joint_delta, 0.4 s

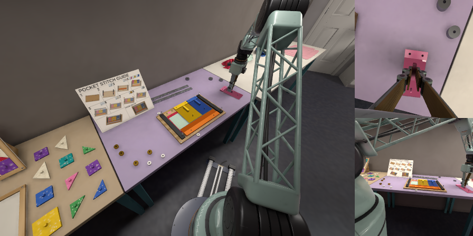R joints 29 58 68 0 54 -63, 883 -482 37, 0 0 -100, 55 -83 0, 13. Torso joints 37. Base. Head -13 48. Camera 57 192 705, 66 -15 -74, -23 -97 0

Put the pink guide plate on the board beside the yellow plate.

R498487501500512501487
